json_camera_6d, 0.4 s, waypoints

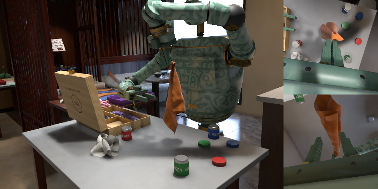R 36 20 1146, 62 20 -75, 78 -18 60, 41. L 107 -130 965, 30 87 40, 63 13 -77, 2. Base. Camera 437, -5 -98 -21
{"right": {"position": [0.036, 0.020, 1.146], "rotation": [0.011, 0.963, 0.268, 0.781, -0.176, 0.600], "gripper": 0.041}, "left": {"position": [0.107, -0.130, 0.965], "rotation": [0.718, -0.481, 0.503, 0.628, 0.134, -0.767], "gripper": 0.002}, "base": [0.000, 0.000, 0.000]}

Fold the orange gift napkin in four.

{"right": {"position": [0.037, 0.020, 1.145], "rotation": [0.011, 0.963, 0.268, 0.781, -0.176, 0.600], "gripper": 0.041}, "left": {"position": [0.109, -0.130, 0.961], "rotation": [0.502, -0.512, 0.697, 0.835, 0.075, -0.546], "gripper": 0.004}, "base": [0.000, 0.000, 0.000]}
